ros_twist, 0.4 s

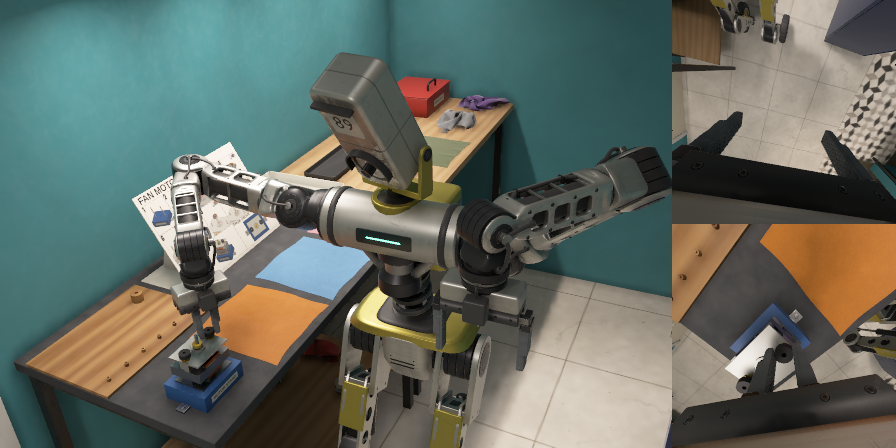R 276 -342 127, 0 0 -100, -85 52 0, 24. L 364 270 335, 0 0 -100, 0 100 0, 110. Base. Camera 1119 473 970, -76 -44 -47, -46 88 -7

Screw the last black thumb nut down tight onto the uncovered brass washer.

right_twist: {linear: {x: 0.001, y: 0.000, z: 0.000}, angular: {x: 0.00, y: 0.00, z: -0.01}}
right_gripper: {position: 0.039}
left_twist: {linear: {x: 0.000, y: 0.000, z: 0.000}, angular: {x: 0.00, y: 0.00, z: 0.00}}
left_gripper: {position: 0.110}
cmd_vel: {linear: {x: 0.000, y: 0.000}, angular: {z: 0.000}}
